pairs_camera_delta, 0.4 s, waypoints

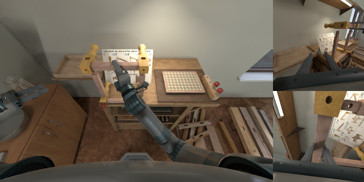R -116 -137 590, -42 -74 53, -1 58 81, 36. L -556 -17 649, 61 -47 63, 79 39 -47, 54. Base. Head 0 54. Camera 793, 0 -58 -81

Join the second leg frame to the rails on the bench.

R: position x=+0 y=+7 z=+12 rotation rx=+2.2 ry=+0.6 rz=+0.8 grip=-34 | L: position x=+0 y=+0 z=+0 | base forward=+0 left=+0 turn_left=+0.0
